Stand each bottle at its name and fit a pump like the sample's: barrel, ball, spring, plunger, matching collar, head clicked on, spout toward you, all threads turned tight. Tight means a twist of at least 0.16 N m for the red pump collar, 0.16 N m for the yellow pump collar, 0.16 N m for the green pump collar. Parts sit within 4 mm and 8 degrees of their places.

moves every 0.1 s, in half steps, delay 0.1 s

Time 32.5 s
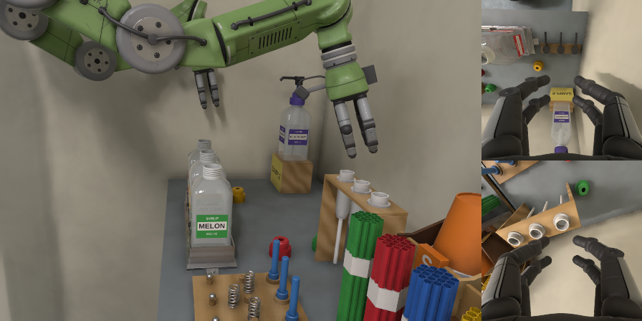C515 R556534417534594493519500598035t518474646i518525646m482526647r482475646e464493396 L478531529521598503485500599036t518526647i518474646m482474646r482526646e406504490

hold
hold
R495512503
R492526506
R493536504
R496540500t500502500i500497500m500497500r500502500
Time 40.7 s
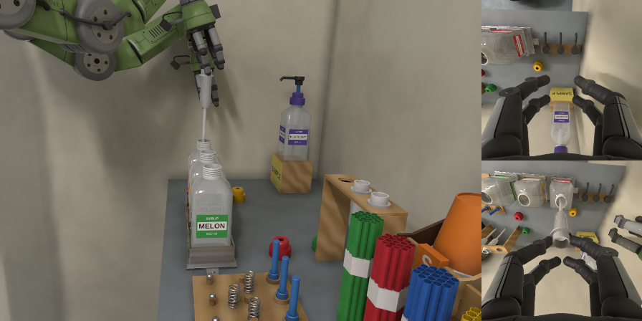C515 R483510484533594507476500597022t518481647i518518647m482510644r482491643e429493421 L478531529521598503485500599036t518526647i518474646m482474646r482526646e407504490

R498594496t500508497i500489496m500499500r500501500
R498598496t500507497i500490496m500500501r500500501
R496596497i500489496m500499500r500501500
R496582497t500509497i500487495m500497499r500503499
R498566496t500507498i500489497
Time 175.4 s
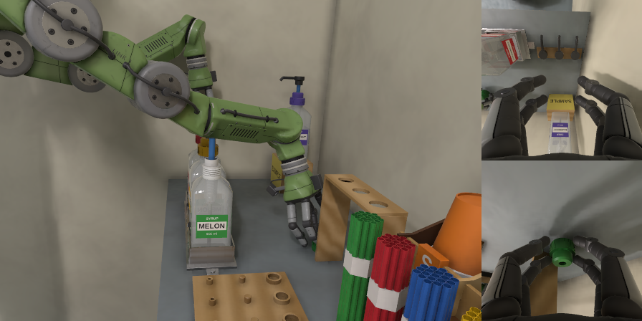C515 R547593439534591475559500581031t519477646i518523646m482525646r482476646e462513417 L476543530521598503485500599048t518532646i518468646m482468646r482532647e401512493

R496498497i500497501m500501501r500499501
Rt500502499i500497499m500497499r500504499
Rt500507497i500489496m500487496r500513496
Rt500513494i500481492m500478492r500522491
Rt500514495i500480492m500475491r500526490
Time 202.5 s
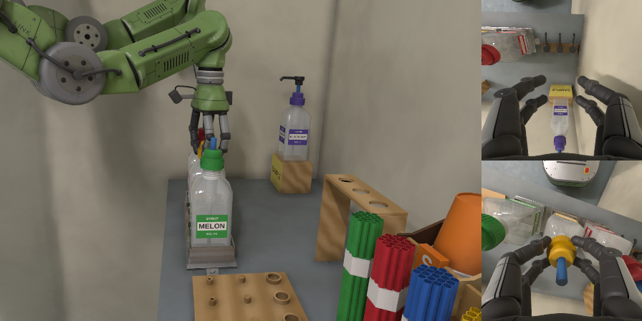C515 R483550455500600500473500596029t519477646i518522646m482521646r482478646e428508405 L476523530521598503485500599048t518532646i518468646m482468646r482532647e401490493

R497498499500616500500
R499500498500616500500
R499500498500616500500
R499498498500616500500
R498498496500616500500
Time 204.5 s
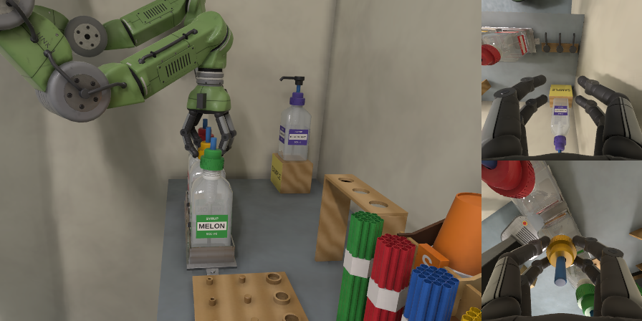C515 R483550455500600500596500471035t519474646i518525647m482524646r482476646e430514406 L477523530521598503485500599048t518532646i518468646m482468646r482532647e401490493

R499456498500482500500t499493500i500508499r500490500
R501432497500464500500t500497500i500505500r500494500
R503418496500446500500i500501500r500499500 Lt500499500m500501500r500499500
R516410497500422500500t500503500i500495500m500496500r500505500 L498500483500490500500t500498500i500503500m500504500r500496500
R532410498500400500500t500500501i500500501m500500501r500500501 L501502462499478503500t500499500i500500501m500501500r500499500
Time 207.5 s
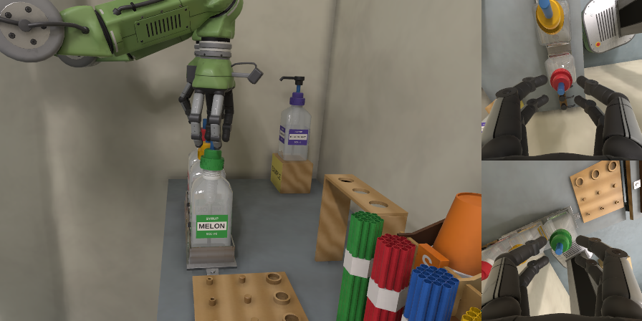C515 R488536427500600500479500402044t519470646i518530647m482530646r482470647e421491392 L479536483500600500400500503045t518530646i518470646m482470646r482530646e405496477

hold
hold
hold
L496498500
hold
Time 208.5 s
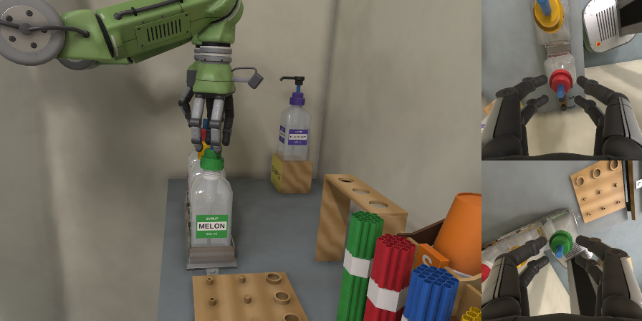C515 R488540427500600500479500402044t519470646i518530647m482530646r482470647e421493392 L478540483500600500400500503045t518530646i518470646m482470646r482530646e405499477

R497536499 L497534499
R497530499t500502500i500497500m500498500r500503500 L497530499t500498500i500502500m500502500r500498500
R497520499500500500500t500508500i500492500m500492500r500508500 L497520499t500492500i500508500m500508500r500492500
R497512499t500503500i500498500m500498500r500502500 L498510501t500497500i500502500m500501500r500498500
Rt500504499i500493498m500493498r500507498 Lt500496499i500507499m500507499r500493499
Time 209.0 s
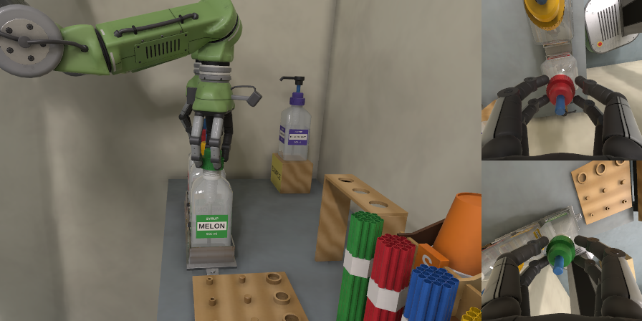C515 R488547427500600500479500402034t519475646i518525647m482526646r482474647e420497391 L478547483500600500400500503035t518525646i518475646m482474646r482525646e403501477

Rt500508498i500487497m500487497r500513497 L497502499t500492498i500513497m500513497r500487497
Rt500512497i500482495m500482495r500518495 Lt500488497i500518495m500518495r500483495
R497498499500494500500t500507499i500490498m500490498r500510498 L497498499500492500500r500484495
R498498501500458500500t500506498r500510497e503500501 L498498501500458500500e503498501
R498498501500418500500 L500498500500420500500
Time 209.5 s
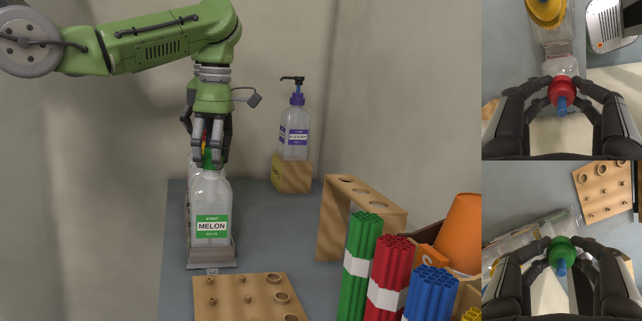C515 R488547427500600500491500400029t519477646i518522646m482522646r482477646e420497391 L478547483500600500400500490028t519522646i518479646m482478646r482522646e403501477

R498498501500400500500t500507498i500489497m500490497r500512497 L497498499500400500500
R497500499500404500500t500508497i500487496m500488496r500513496 L497498499500402500500i500512496r500487496
R497502499500438500500t500509497i500486495m500486495r500515495 L497502499500434500500
R497504499500482500500 L496504500500476500500t500495498i500509497m500519494r500484495
R497502499500528500500i500486495 L496504500500522500500m500518494
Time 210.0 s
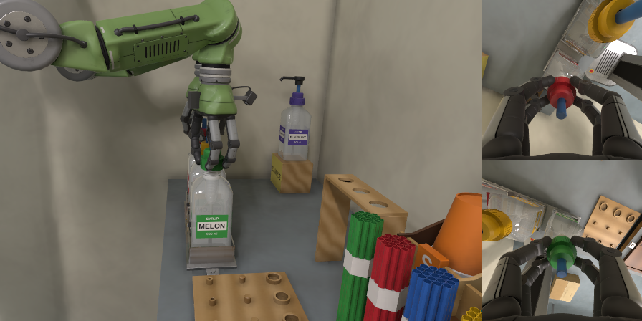C515 R488548427500600499551500414028t519477646i518521646m482522645r482478646e420494391 L479547483500600500424500435022t519519645i518482645m482475646r482523646e404504477

R497500499500564500500 L496504500500560500500
R498500501500592500500 L496504502500592500500m500517495
R498500501500612500500 L496504502500612500500t499496499m500516495
R498498501499618498500 L496504502500620500500
R498496501499620498500 L496504500500622500500
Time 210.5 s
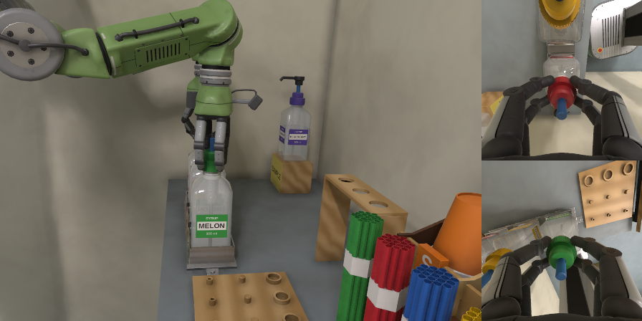C515 R488548427499600500470500405028t519477646i518521646m482522645r482478646e421499391 L479547483500600500401500510022t519519645i518481645m482477646r482524646e404501477

R498496501500620500500 L496502502500622500500
R498498501500622500500 L498502501500624500500
R500498500500620500500 L498502501500622500500
R500498500500620500500 L498502501500622500500
R497498499500620500500 L497502499500622500500
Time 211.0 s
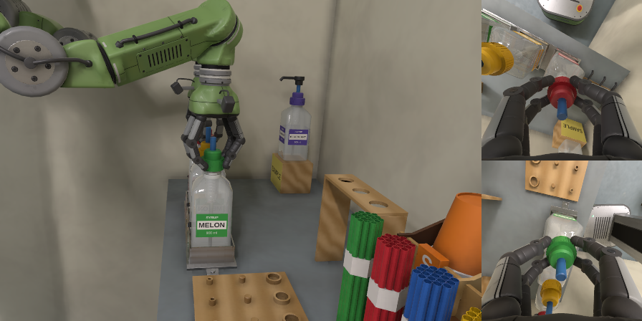C515 R488548427500600500401500483028t519477646i518521646m482522645r482478646e422504392 L479548483500600500464500593022t519519645i518481645m482477646r482524646e403498477

R497500499500620500500 L497502499500622500500
R497500499500620500500 L497502499500624500500
R500498500498618501500e506510504 L497502499500622500500e498476501
R500498500498618501500 L497502499500622500500
R498500501500620500500e501500502 L499502498500622500500e498490501
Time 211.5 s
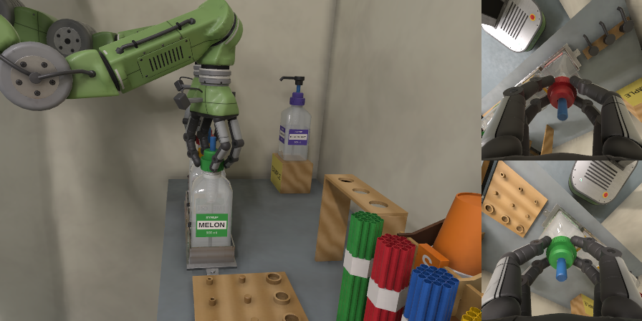C515 R488548427500600500441500580028t519477646i518521646m482522645r482478646e423509392 L479548483501600500568499573022t519519645i518481645m482477646r482524646e401493477

R497500499500620500500 L497502499498620501500
R497500499500620500500 L496502497500620500500e501476502
R499500498500620500500 L496502497500622500500
R497498499500620500500 L496502497500620500500
R497498499500620500500 L497504499500620500500
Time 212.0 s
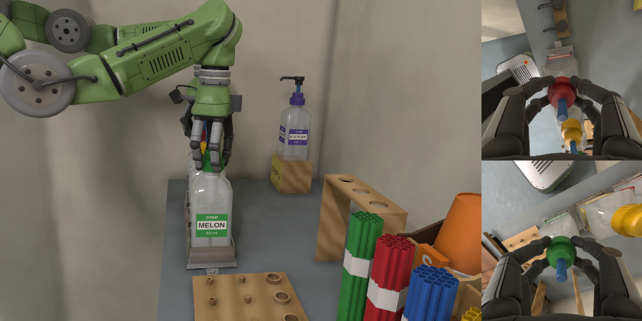C515 R488548427501600500545500589028t519477646i518521646m482522645r482478646e423512393 L479548483501600500596499473022t519519645i518481645m482477646r482524646e401488477

R498500501500620500500 L496504500501620502500
R498500501500620500500 L496504500501620502500
R497498499500620500500e504506503 L496504497498622501500i501508498m501516495r501482494e503494501
R497498499501620502500e503502501 L495504498498622501500e503504501
R497498499501612502500 L496502500500612500500
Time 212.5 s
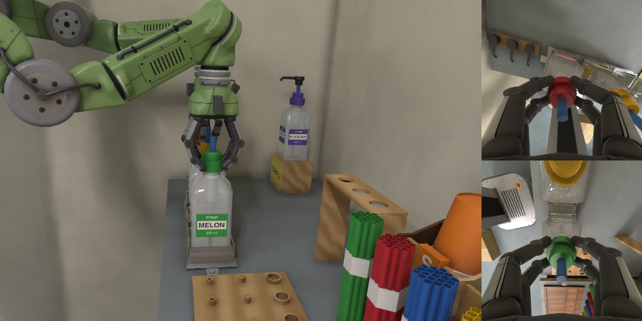C515 R488548427500600500600500500028t519477646i518521646m482522645r482478646e424514393 L479548483500600499519499402022t519519645i518481645m482476646r482524646e402485477

R497498499500572500500 L496502500500572500500
hold
R498498501500504500500
hold
Rt499509497i501486495m501487496r501515495
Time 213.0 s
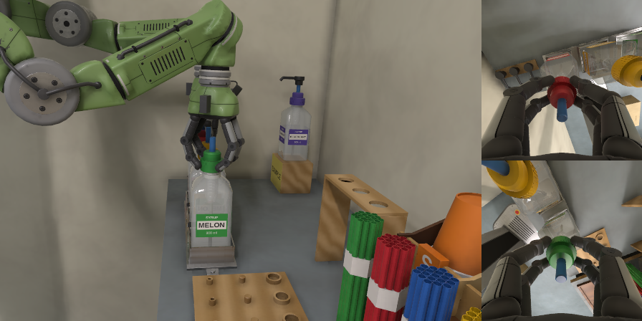C515 R488548427500600499595500469028t519477646i518521646m482522645r482478646e424514393 L479548483500600499487499401022t519519645i518481645m482476646r482524646e402485477

hold
hold
R498498501
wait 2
Lt499497499i501508498m501517495r501482494
Li501508498m501517495r501482494
Li501508498m501517495r501482494
Rt500505499i500493498m500493498r500508498 Lt500498500i501504499m501509498r501491498
R498498501502496499500t500499500i500499500m500499500r500501500 L496504497500496500500t501500500i500501500m500501500r500499500
R496498502502494499500i500501500m500501500r500499500 L496504497500494500500t500501500i500499500m500499500r500501500
R497498499500494500500t500499500i500501500m500501500r500499500 L495504498500494500500t500502500i500498500m500499500r500501500
R497498499500494500500t500499500i500502500m500502500r500498500 L496504500501492502500t499503500i500498500m500498500r500502500
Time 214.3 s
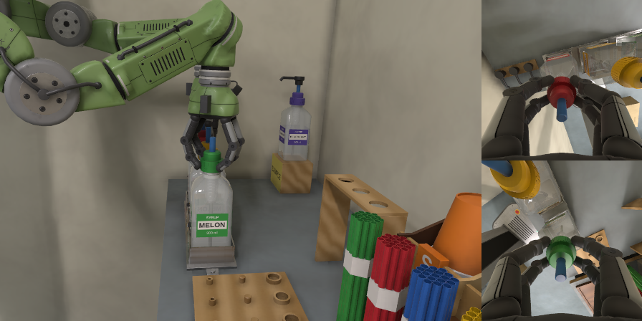C515 R488548427500600500596500471032t519475646i518523646m482523646r482476646e424514393 L479548483500600500489500401024t519520645i518480645m482474646r482526647e401485477

R499498498500490500500t500497500i500502500m500503500r500498500 L496502500501488502500t500503500i500497500m500498500r500503500
R499498498500466500500t500496500i500504500m500504500r500496500 L497500499500464500500t500507501i500492501m500495500r500506500
R497500499500424500500t500498500i500503500r500497500 L497498499499426498500t500507501i500490501r500504500
R496500500500396500500t500499500i500503500m500503500 L497498499500398500500i500494501r500501500
R497498499500386500500t500499500i500503500r500498500 L497498499500388500500m500499500
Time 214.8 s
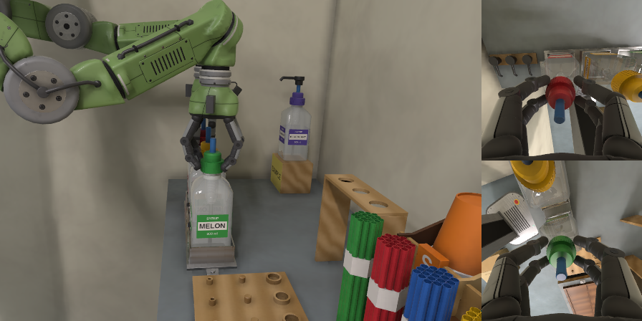C515 R488549427500600500599500510039t519472646i518527646m482527646r482472646e423512393 L478549483500600499528500404041t519528646i518471646m482469647r482531647e401487477

R498498501500384500500m500502501 L500498500502388499500t499501500m500501500
R498498501500384500500t500499500 L498498501502388499500
R497500499500384500500t500499500 L497498499500388500500
R497500499500386500500 L497500499500388500500t500501500
R497498499500386500500 L498498501500388500500
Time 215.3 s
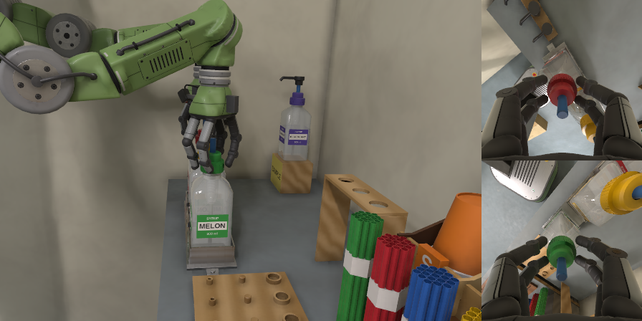C515 R488549427500600500539500592043t519471646i518529646m482530647r482470646e422508392 L478549483500600500597500474044t518529646i518470647m482470647r482530647e401493477

R497498499500384500500 L498498501500386500500
R498498501500384500500e502490499 L500498500500388500500e503510501
R498500501500384500500 L499500498500388500500
R498498501500384500500 L497500499500388500500
R499500498500384500500 L497498499500388500500
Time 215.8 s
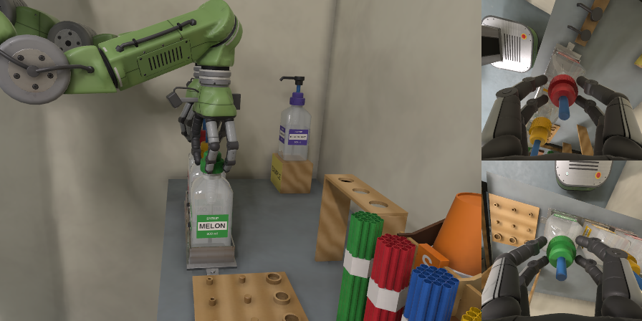C515 R488548427500600500438500579043t519470646i518530646m482530647r482470646e421505392 L479549483500600500571500570044t518530646i518470647m482470647r482530647e402496477

R497498499502384499500 L497498499500388500500
R497498499500386500500 L497498499500388500500
R497498499500386500500 L497500499500388500500
R497500499500384500500 L500500500500388500500
R497500499502384499500 L498500501500388500500
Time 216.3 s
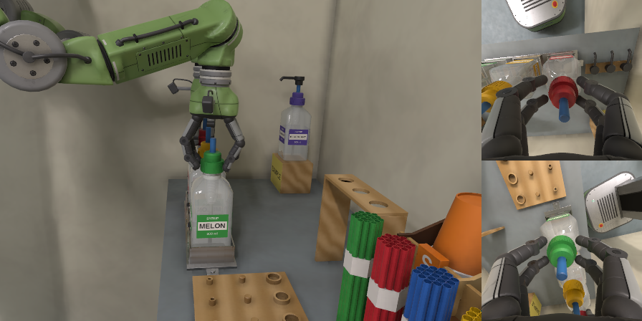C515 R488548427499600500401499484043t519470646i518530646m482530647r482470646e421500391 L478549483500600500476500597044t518530646i518470647m482470647r482530647e403501477

R498498501502384499500 L498498501500388500500
R498498501499386498500 L497498499500388500500
R497498499499384498500 L497498499500388500500
R497498499500384500500t500505500i500495500m500494500r500505500e497472499 L497500499500388500500t500495500i500506500m500506500r500494500e504506500
R497498499500384500500t500511500i500489500m500489500r500511500 L498498501500388500500t500490500i500511500m500511500r500489500
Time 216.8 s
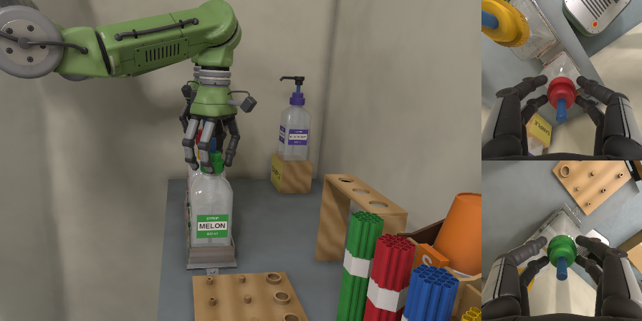C515 R488548427500600500466500406043t519470646i518529646m482530647r482470646e420495391 L478549483500600500404500529044t518530646i518470647m482470647r482530647e404504477

R498498501500410500500t500502499i500496499m500496499r500504499 L498498501500412500500t500498500i500504499m500504499r500496499
R497500499500456500500t500505499i500491498m500490498r500510498 L497500499500456500500t500495499i500509498m500509498r500491498
Rt500509497i500486495m500486495r500513495 Lt500493497i500513495m500514495r500487495
Rt500507498i500490497m500490497r500510497 Lt500490497i500514495m500515495r500485495
R498500501500518500500 L498498501500518500500t500492497
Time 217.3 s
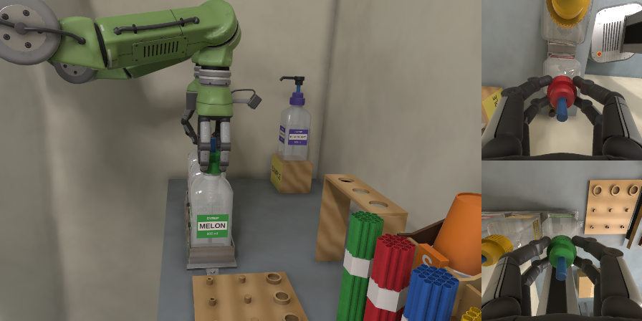C515 R488548427500600499517499401030t519477646i518522646m482522646r482478646e420492391 L478549483499600500402499479028t518523646i518479646m482478646r482523646e404505477

R498498501500546500500i500492498r500508498 L498498501500548500500
R497498499500578500500 L497498499500578500500t500495498i500510497m500510497r500488496
R497500499500602500500 L497498499499602498500t500497499i500507498m500507498r500491497
R498500501500614500500 L497498499499614498500t500496499i500508498m500508498r500490497
R498500501500618500500t499508498i500489497m500489497r500511497 L498500501500618500500t500494498i500510497m500510497r500488496
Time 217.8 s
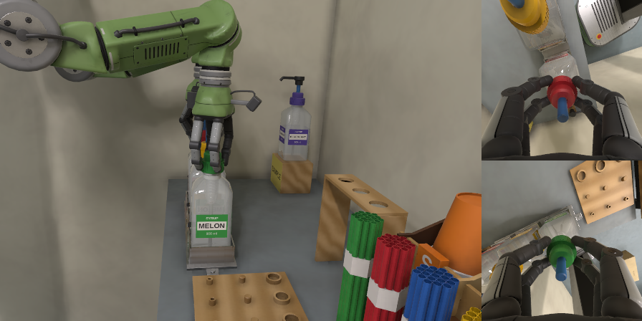C515 R488549427499600500456499410030t519477646i518522646m482522646r482478646e420496391 L478549483500600500409500541029t519523645i518478646m482478645r482523646e403503477

R497500499500618500500t499509497i500487496m500487496r500513496 L498500501500618500500t500493498i500512496m500512496r500486495
R497500499499618498500t499510497i500486496 L498500501500618500500t500492498i500513496r500485495
R497500499500620500500 L497498499500618500500
R498500501500620500500i500487496 L497498499500620500500m500513496
R498500501500618500500 L497498499500620500500
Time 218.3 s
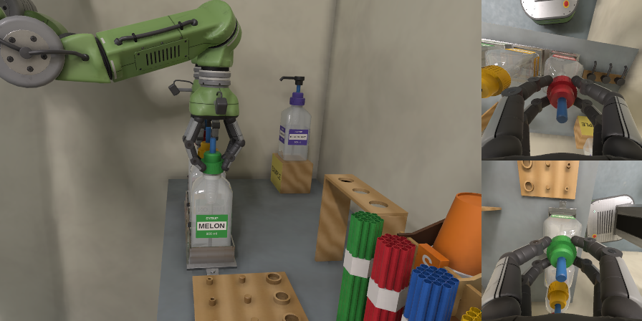C515 R488549427500600500400500498029t518477646i518522646m482522646r482478646e421502391 L478549483500600500494500600028t519522645i518478646m482478645r482523645e403500477

R497500499500618500500 L497498499500618500500
R497500499500620500500 L497500499500620500500
R497500499500620500500 L497500499500620500500
R498500501500618500500 L497498499499618498500
R498500501500618500500 L497498499499618498500
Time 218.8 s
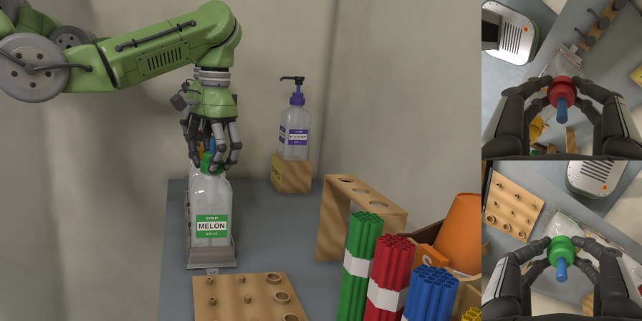C515 R488549427500600500452500588029t518477646i518522646m482522646r482478646e422507392 L478549483500600500586500551028t519522645i518478646m482478646r482523645e402496477

R497500499500618500500 L497498499500618500500
R497500499500618500500 L498500501500618500500
R497500499500620500500 L497500499500620500500
R498500501500620500500 L497500499500620500500
R498500501500618500500 L497498499500620500500
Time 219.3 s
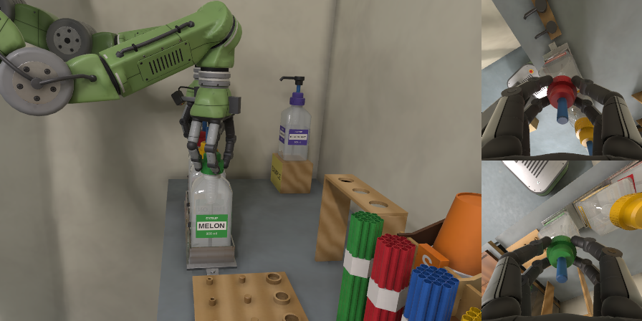C515 R488549427500600500556500583029t518477646i518522646m482522646r482478646e423511393 L478549483500600500585500447028t519522645i518478646m482478646r482523645e401492477

R497500499500618500500 L497500499498618501500
R497500499500618500500 L498500501500618500500
R497500499500618500500 L497500499500618500500
R497500499500620500500t500505499i500493498m500493498r500507498 L497500499500620500500t500497499i500507498m500506498r500493498
R497500499500620500500t500499500i500499500m500499500r500501500 L497500499500620500500t500501500i500501500m500501500r500500501
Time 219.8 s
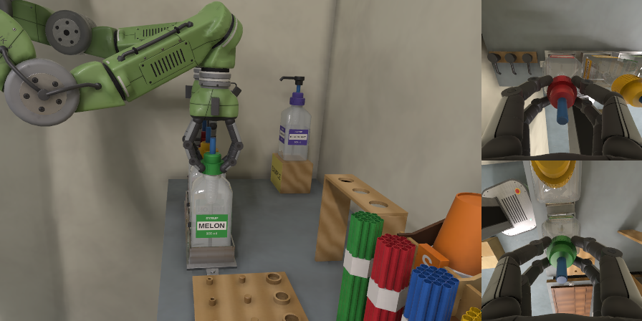C515 R488549427500600499599500488029t518477646i518522646m482522646r482478646e424514393 L479549483500600500492500400028t519522645i518478646m482478646r482523645e401488477

R498500501502592499500i500501500m500501500r500499500 L497500499500592500500i500499500m500499500r500501500
R498500501502546499500t500499500i500501500m500501500r500498500 L497500499500546500500t500501500i500498500m500498500r500501500
R498498501500512500500t500498500i500502500m500502500r500498500 Lt500502500i500498500m500498500r500502499
Rt500497500i500503500m500502500r500497500 Lt500503500i500498500m500497500r500503500
Rt500496500i500504500m500504500r500496500 L498498501t500504500i500497500m500497500r500503500
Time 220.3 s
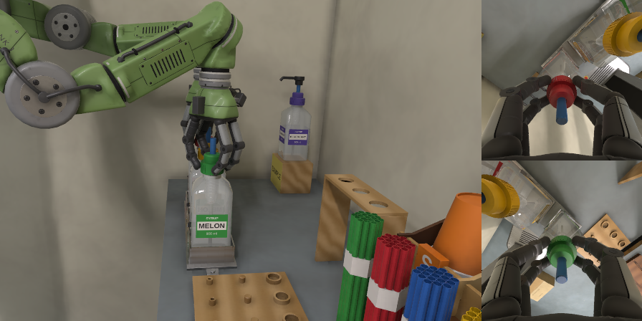C515 R488549427500600500579500439034t519474646i518525646m482525646r482476646e424514393 L478550483500600500442500418033t519524646i518475646m482475646r482525646e401487477

Rt500499500r500497500 L498498501500500500500t500502500m500497500
R497498499 Lm500499500
L497498499
Rt500499500i500501500m500501500r500498500
R497498499500484500500t500498500m500502500 L497498499500484500500i500501500
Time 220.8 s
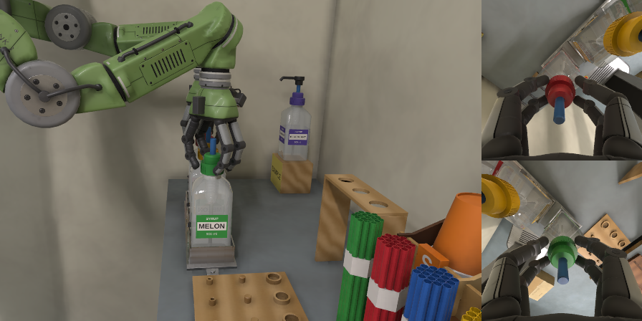C515 R488549427500600500580500439039t519473646i518528646m482528646r482473646e424514393 L478550483500600500442500418039t519527646i518472646m482473646r482528646e401487477

R497500499500452500500i500502500 L498498501500454500500
R497500499500422500500i500501501 L498496501500422500500
R497500499500398500500t500499501i500501501 L497498499500398500500
R499498498500386500500r500499500 L499498498500386500500
R497498499500382500500 L497500499500382500500
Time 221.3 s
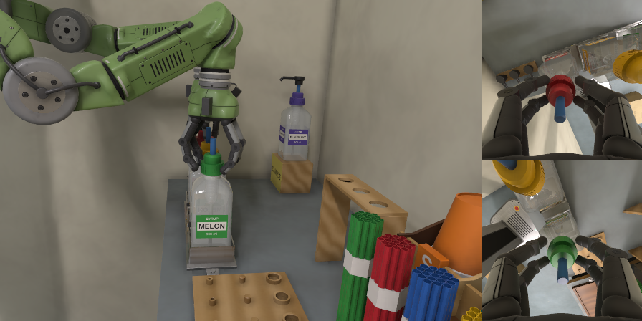C515 R487550427500600500600500498044t519470646i518530647m482530646r482471646e423512393 L478549483500600500501500400038t519527646i518473646m482473646r482528646e402490477

R497498499502382499500 L498498501500380500500
R497498499502382499500 L497498499500382500500
R499498498500382500500 L497498499500382500500
R498500501500382500500 L497500499500382500500
R498500501500382500500 L498500501500380500500
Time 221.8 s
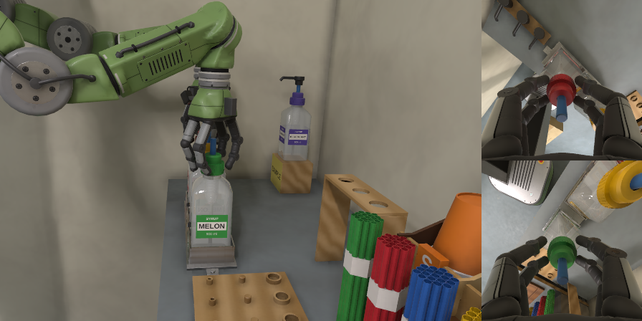C515 R488549427500600500548500588044t519470647i518530647m482530646r482470646e422509392 L478549483500600499589500455038t519527646i518473646m482473646r482528646e402495477

R497500499499380498500 L498500501500380500500
R497498499500380500500 L497498499500380500500t500501500i500498500m500499500r500501500
R498498501500382500500 L497498499500382500500t500502501m500498501
R499498498500382500500 L499500498500382500500i500497501r500502501
R497498499500382500500 L500500500501382502500t499502501
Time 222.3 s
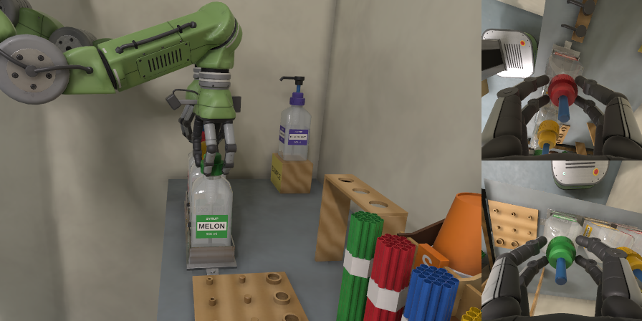C515 R488549427500600500444500583044t519470647i518530647m482530646r482470646e421505392 L478549483501600499581500559041t519529646i518472646m482471646r482528646e402499477

R497498499500382500500 L497498499501382502500m500499500
R498498501502382499500 L497498499500382500500
R498498501502382499500 L497500499500382500500e503508501
R497498499500380500500 L498498501500380500500
R497500499499382498500 L498498501502382499500
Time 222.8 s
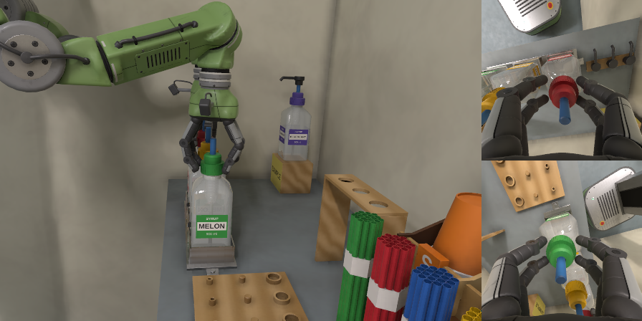C515 R487549427499600500401499489044t519470647i518530647m482530646r482470646e420499391 L479549483500600500485500599044t518530647i518470647m482470647r482530647e403502477

R497500499500382500500 L498500501500382500500
R498498501500382500500 L497498499500380500500
R500498500500382500500 L497498499500380500500
R497500499500382500500t500506500i500494500m500495501r500505501 L498498501500382500500t500494500i500506500m500506500r500494500
R497498499502380499500t500511500i500489500m500489501r500510501e497478499 L498498501500382500500t500489500i500511500m500511500r500489500
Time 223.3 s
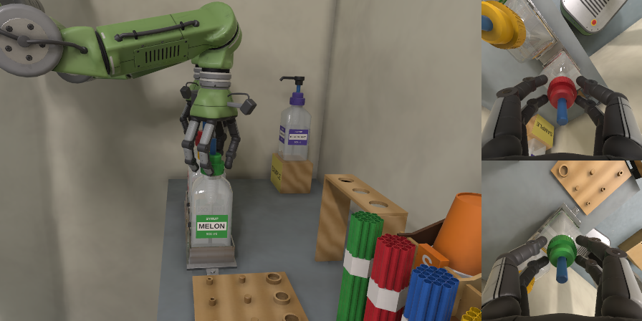C515 R488549427499600499464499407044t519470647i518530647m482530646r482470646e420495391 L478549483499600500405499532044t518530647i518470647m482470647r482530647e404506477

R497498499502408499500t500504499i500495499m500496499r500504499 L497500499500408500500t500496499i500506499m500506499r500494499
R497498499500454500500t500507498i500490497m500490497r500510497 L497500499500454500500t500493498i500511497m500511497r500489497
R497498499500488500500t500509496i500485494m500487495r500513495 L497500499t500490496i500515494m500517494r500485494
R498498501i500486495m500488496 Lm500516495r500485495
R498498501500518500500t500507498i500490497m500492498r500509498 L497498499501518497500
